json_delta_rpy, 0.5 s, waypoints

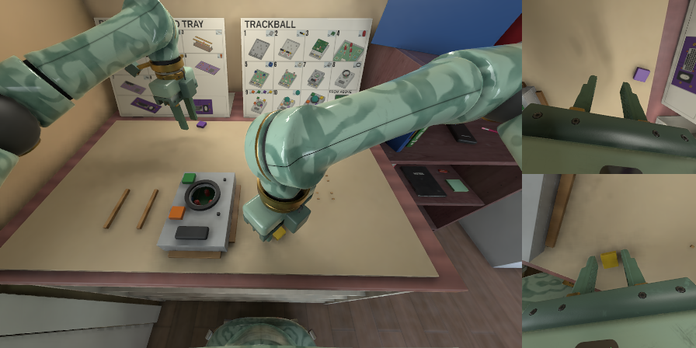R 347 -30 30, 0 0 -100, 66 -75 0, 38. L 642 205 73, -1 0 -100, 96 -29 -1, 38. Base. Head 0 51. Camera 213 0 363, 63 0 -78, 0 -100 0

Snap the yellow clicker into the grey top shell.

{"right": {"position": {"x": 0.7, "y": 0.1, "z": -5.9}, "rotation": {"roll": 0.1, "pitch": -0.1, "yaw": 0.0}, "grip": 0.00}, "left": {"position": {"x": -0.1, "y": 0.1, "z": 0.0}}, "base": {"forward": 0.0, "left": 0.1, "turn_left": 0.0}, "head": {"pan": -0.1, "tilt": 0.0}}
